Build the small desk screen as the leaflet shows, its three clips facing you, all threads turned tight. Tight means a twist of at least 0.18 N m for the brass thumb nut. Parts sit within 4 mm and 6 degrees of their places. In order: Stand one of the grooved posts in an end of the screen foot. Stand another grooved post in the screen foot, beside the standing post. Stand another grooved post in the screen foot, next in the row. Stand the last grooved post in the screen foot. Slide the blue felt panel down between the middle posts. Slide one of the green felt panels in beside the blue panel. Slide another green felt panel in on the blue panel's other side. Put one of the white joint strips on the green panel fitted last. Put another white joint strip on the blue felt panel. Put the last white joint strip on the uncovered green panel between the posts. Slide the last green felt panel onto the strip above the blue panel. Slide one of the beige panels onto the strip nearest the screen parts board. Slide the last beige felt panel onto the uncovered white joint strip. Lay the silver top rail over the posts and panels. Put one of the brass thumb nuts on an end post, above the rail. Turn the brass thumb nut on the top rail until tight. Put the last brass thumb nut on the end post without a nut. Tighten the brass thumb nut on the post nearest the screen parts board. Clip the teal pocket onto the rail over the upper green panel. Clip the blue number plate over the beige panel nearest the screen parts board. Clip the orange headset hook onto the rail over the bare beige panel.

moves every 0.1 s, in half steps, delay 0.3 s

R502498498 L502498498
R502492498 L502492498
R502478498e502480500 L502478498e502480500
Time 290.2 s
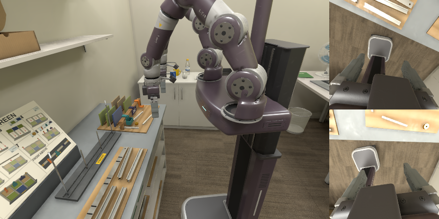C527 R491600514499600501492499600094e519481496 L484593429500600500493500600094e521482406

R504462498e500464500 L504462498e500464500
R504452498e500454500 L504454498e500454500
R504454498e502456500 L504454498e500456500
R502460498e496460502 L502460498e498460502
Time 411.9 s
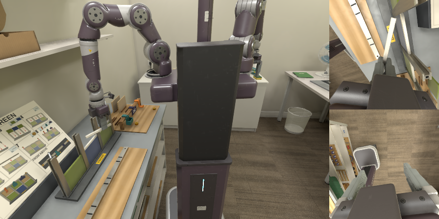C527 R625587521501600501600499501094e608468496 L414615431499600501418499557008e435492438

L429470418498462500500
L438486429500468500500
L461506454500480500500
L481518477498490502500
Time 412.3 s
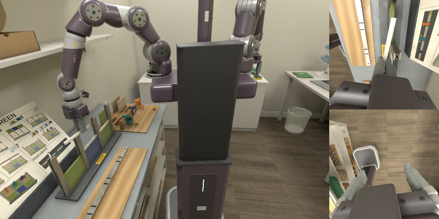C527 R625587521501600501600499501094e608468496 L398605411499600500404499529008e433493431

L496514492498496502500
L502504500
hold
hold
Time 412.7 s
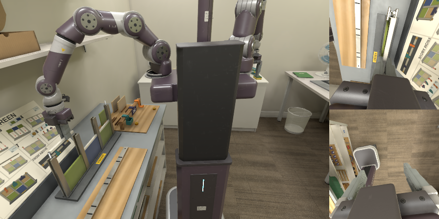C527 R625587520501600501600499501094e608468496 L390607402500600500401500516008e431499427

hold
hold
hold
L502498502
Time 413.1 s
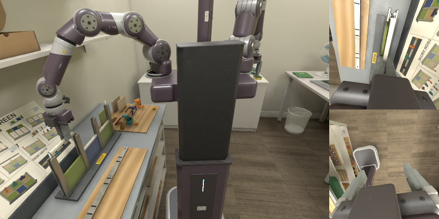C527 R625587521501600501600499501094e608468496 L390607402499600500401499516008e431499427

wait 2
L500498502
hold
L502504502
L506514504500500498500
L506530504
L502548502
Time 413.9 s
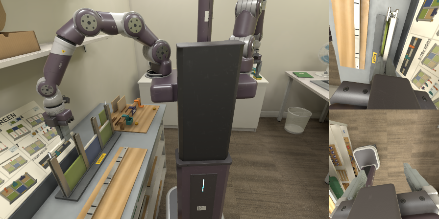C527 R625587521501600501600499501094e608468496 L390608403499600500401499516008e430499427

L502572500
L500592500
L500594502
L502586502
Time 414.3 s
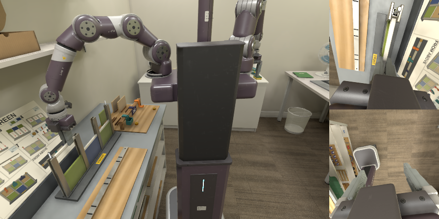C527 R625587521501600501600499501094e608468496 L391618403501600500401501516008e428507426

L502564500
L502540500
L502520502
L502506502
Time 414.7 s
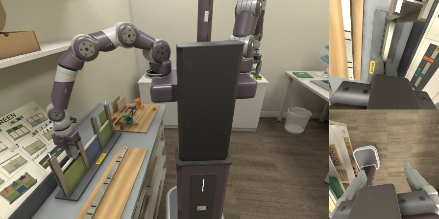C527 R625587521501600501600499501094e608468496 L391636403501600500401501516008e424522424

hold
hold
hold
L502506502500500500512
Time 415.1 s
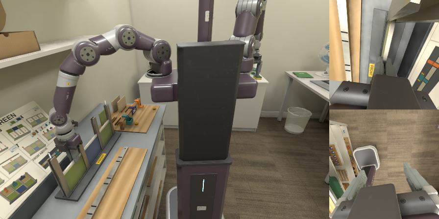C527 R626588521500600501600500501094e608468496 L391638403500600500401500516008e424524423

hold
hold
hold
L500486500
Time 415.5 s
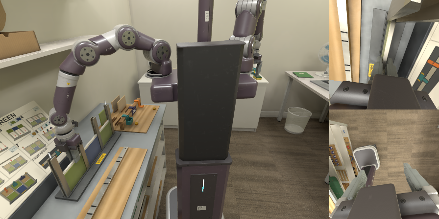C527 R625588521501600501600499501094e608468496 L391639403500600500401500516020e424525423

L502468502
L502440502
L502410504
L501388510
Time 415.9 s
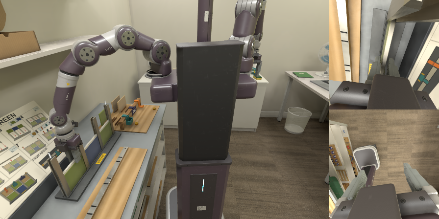C527 R625587521501600501600499501094e607468496 L390637403500600500401500516020e424524423

L501376518
L502388530
L503412546
L502446568
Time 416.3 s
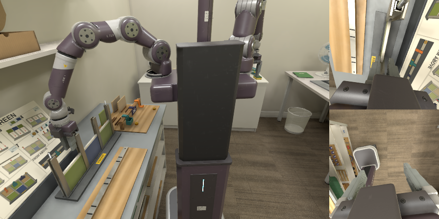C527 R625587521501600501600499501094e608468496 L390615404499600500401499516020e429504427

L499480592
L498506612
L497516626
L497518630502502500500
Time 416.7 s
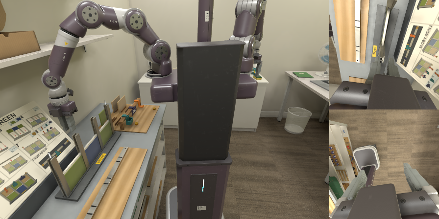C527 R625587521501600501600499501094e608468496 L391602415499600499401500516020e431493434

L500518632
L502516632
L500516634
L500518632502502500500
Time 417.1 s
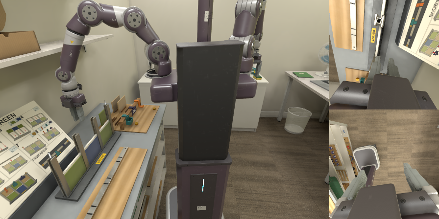C527 R625587521501600501600499501094e607468496 L390606441500600499401500517020e429492448

L498518632
L500518632
L500516632
L500516634502502500500
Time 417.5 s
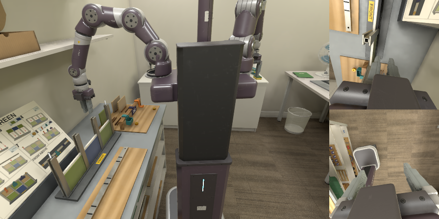C527 R625587521501600501600499501094e608468496 L389610469500600499402500517020e427493464

L498516632
L498518634
L498518632
L497520630
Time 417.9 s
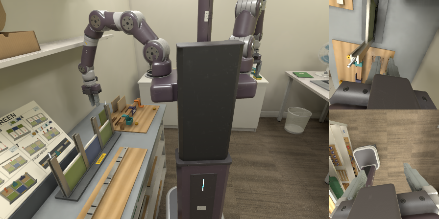C527 R625587521501600501600499501094e608468496 L388614500500600499402501518020e426501486

L495524624
L488538603502502502500
L476556567
L474564536
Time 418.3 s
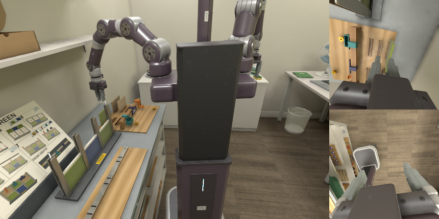C527 R625587521501600501600499501094e608468496 L387617524501600499402501518020e427508498

L483556513
L494538500
hold
hold
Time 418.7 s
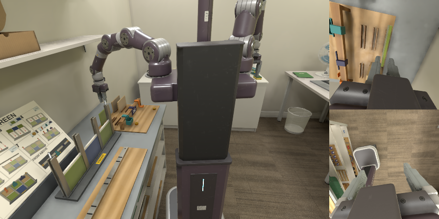C527 R625587521501600501600499501094e608468496 L382630537500600499402501519020e426529507

hold
hold
hold
hold
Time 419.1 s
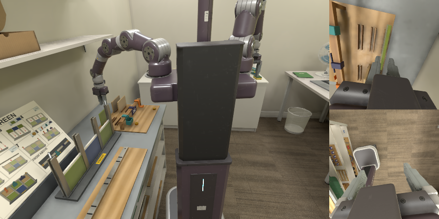C527 R625588521501600501600499501094e608468496 L382632537500600500402500519020e426531507

L502498496
hold
hold
hold
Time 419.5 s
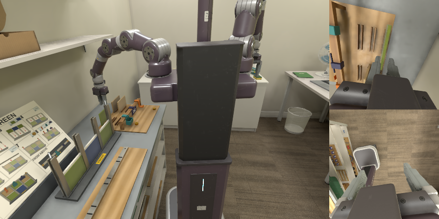C527 R625587521501600501600499501094e608468496 L382632537500600500402500519020e426531507

L500512498
L500526498
L502536498
L502538498
L502534498502500500500
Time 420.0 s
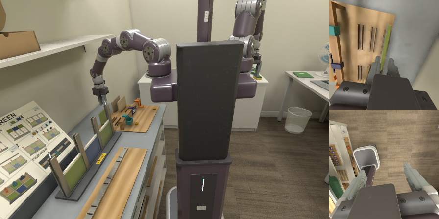C527 R625588521501600501600499501094e608468496 L382634537500600499402500519020e426534507

L502526498
L502514498
L502504498500500500500
hold
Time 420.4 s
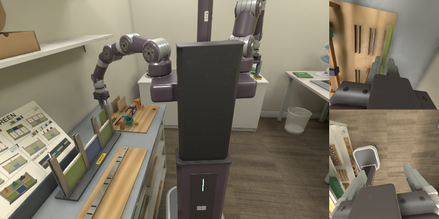C527 R625587521501600501600499501094e608468496 L382641537500600500402500519020e426540506

L502496498500500500487
hold
hold
hold
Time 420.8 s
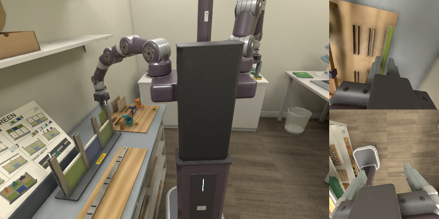C527 R625587521501600501600499501094e608468496 L382644537500600500402500519020e426542506

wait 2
L500480500
L502460498
L514436495
L525418489
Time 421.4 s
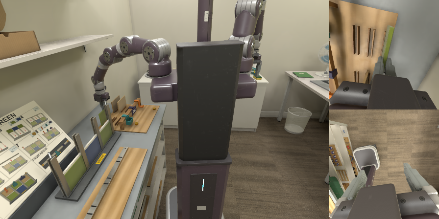C527 R625587521501600501600499501094e608468496 L382644536500600500402501519008e426542506

L534406472
L537406452
L534410430
L527420414
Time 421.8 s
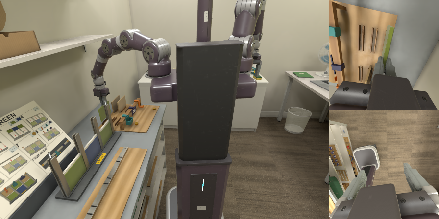C527 R625587521501600500600499501094e608468496 L385630535500600500402500519008e427522505

L520428401
L516432391498498498500
L513440385
L511444379
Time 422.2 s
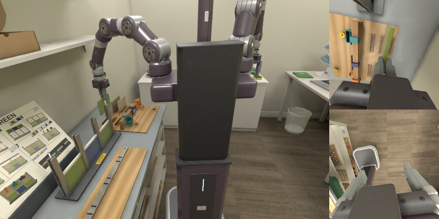C527 R625588521501600500600499501094e607468496 L391612520500600501402499519008e431500495

L507446377
L507448377
L507446375498498500500
L507448375
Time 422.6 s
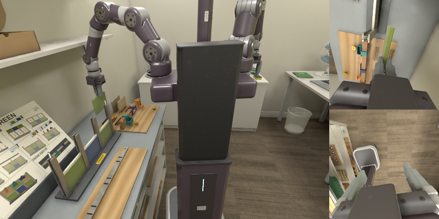C527 R625588521501600500600499501094e608468496 L394599496500600501402500518008e434486480

L505450378
L505452382
L505458384498498498500
L505468385
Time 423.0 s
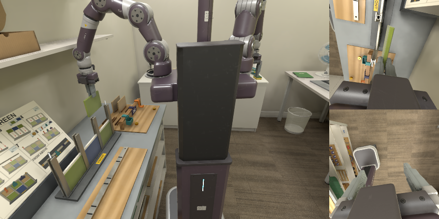C527 R625587521501600501600499501094e608468496 L395590474499600501402499517008e439479468

L504486394
L505504408
L503522440
L502530470
